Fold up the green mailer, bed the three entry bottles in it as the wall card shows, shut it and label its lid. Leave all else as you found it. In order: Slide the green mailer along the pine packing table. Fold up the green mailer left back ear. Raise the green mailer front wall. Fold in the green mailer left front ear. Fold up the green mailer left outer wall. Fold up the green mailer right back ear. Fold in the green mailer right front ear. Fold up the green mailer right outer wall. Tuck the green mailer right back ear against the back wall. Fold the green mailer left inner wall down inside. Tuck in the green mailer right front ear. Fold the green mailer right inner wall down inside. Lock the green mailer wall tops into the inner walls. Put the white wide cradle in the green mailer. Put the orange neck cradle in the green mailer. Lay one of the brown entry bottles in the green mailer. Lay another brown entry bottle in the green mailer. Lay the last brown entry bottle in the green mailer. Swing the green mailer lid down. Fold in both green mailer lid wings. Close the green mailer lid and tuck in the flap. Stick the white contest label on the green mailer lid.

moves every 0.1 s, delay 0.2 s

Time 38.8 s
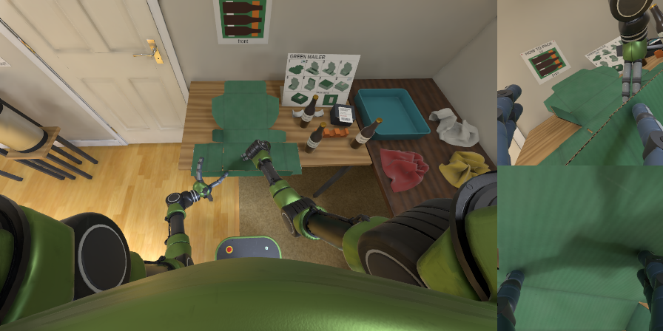C563 R512723382474590535415496447126t500425646i512573647m488574647e549649278 L461703340545478586576560475126t500572647i512426647m488426647e457654233

hold
hold
Rt500509504i500491503 L502501501
hold
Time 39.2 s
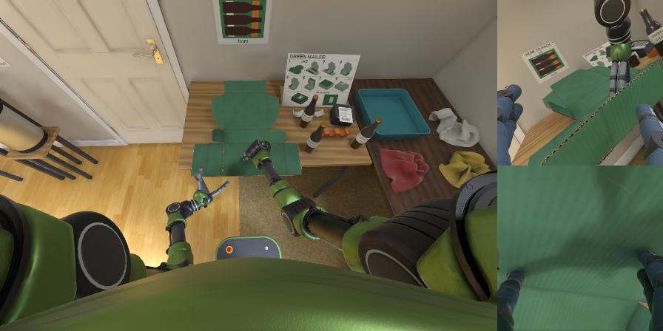C563 R512723382474590535415496447126t500426645i512573647m488574647e549649278 L462705336545478586576560476126t500575646i512426647m488426647e458654231

hold
Ri500492503
L502502502
Rt500509503 L502502503
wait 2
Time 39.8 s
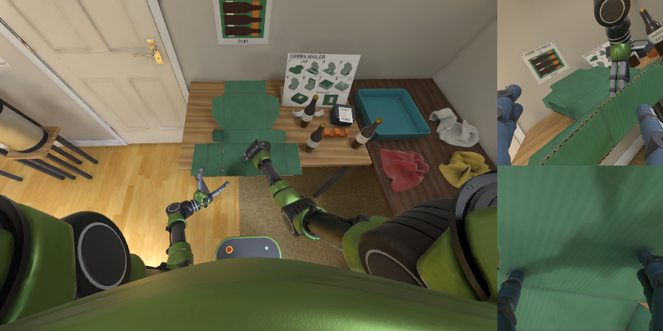C563 R512723382474590535415496447126t500425646i512573647m488574647e549649278 L462706336545478586576560476126t500575646i512426647m488426647e457654232

Ri500493502
Rt500508503
hold
L495502501
L474503500
L452504500500501500500
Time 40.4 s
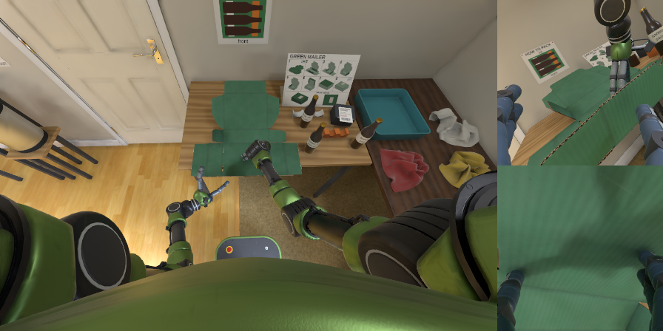C563 R512723382474590535415496447126t500425646i512573647m488574647e549649278 L462706336545478586576560476126t500575646i512426647m488426647e457654232

L436503500
L435500504
Ri500494503 L445493515
Rt500507503 L461487530500499500500
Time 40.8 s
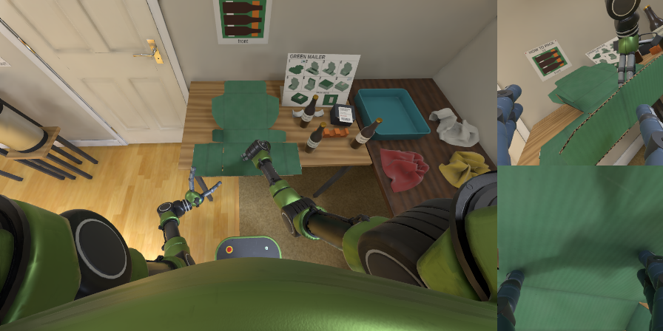C563 R512723382474590535415496447126t500425646i512573647m488574647e549649278 L446707336546478586576560475126t500575646i512426647m488426647e453655242

L481484545
Ri500494502 L500484553
L519483552
L535482544
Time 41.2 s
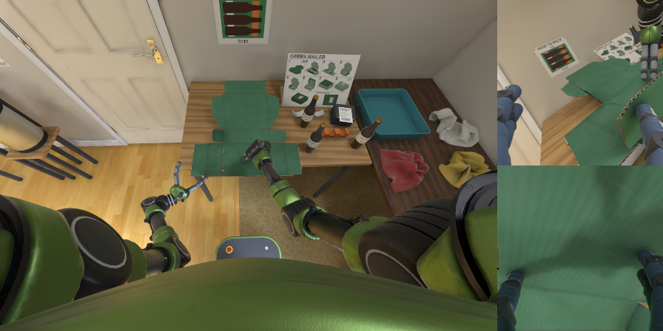C563 R512723382474590535415496447126t500425646i512573647m488574647e549649278 L434702348546477586576560475126t500576645i512426647m488426647e445654251

Rt500507502i500495501 L549483531
L556486518
L557493505
Ri500495502 L553499497t500499500
